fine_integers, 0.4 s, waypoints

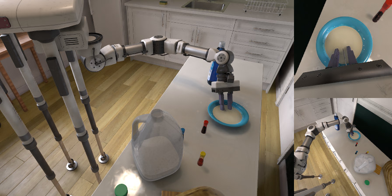R 812 -328 44, -4 -53 -85, -100 9 -1, 25. Camera 335 -873 623, 15 76 -63, 98 -21 -1
81185,-32764,4443,18115,-19801,5341,2458

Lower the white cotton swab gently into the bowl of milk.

81081,-32780,5636,18113,-19802,5341,5958
